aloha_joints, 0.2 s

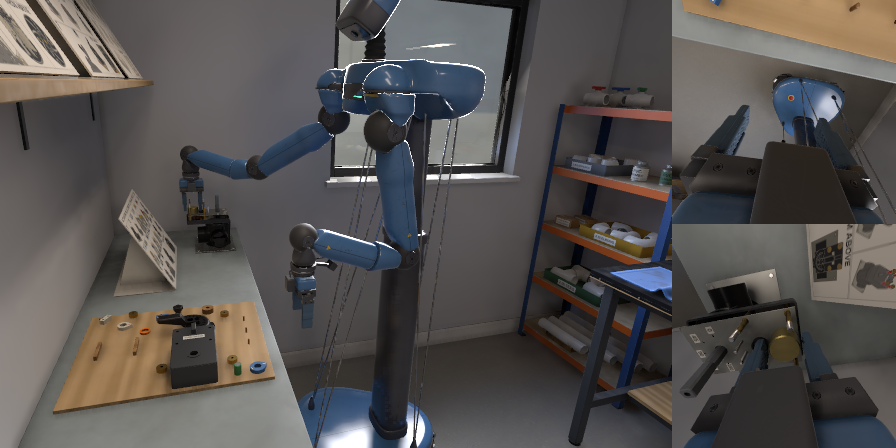R joints 38 50 50 0 -100 -128, 568 -600 1032, 0 0 -100, 100 0 0, 50. L joints 5 -20 131 0 -111 -5, 300 234 940, 0 0 -100, 0 -100 0, 94. Torso joints 774. Base. Camera 571 1281 1541, -31 -90 -30, -95 31 4
[0.083, -0.351, 2.287, -0.001, -1.934, -0.080, 1.00, 0.668, 0.878, 0.873, 0.003, -1.752, -2.240, 0.53, 0.774, 0.000, 0.000, 0.000]

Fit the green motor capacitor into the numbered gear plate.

[0.084, -0.352, 2.288, -0.001, -1.933, -0.081, 1.00, 0.668, 0.882, 0.911, 0.003, -1.794, -2.235, 0.53, 0.774, 0.000, 0.000, 0.000]
